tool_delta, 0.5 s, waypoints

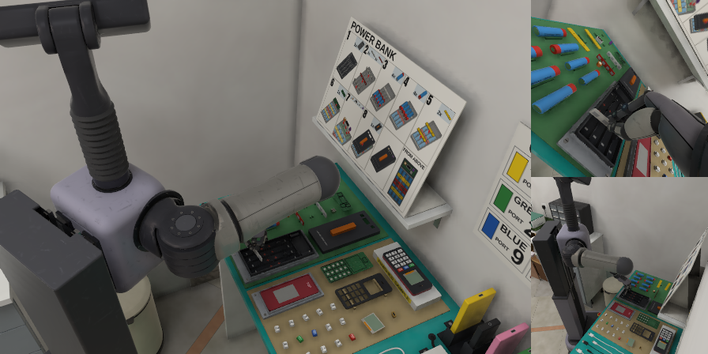R -32 993 826, 6 100 3, 91 -7 40, 0, tips 12 33 104, 20 41 105, 4 43 105, -9 36 47. Base. Camera 1052, 0 67 74, 100 0 0

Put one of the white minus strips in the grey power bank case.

R486470508500500500500t503517492i497493497m500494497r500500500 B500500500
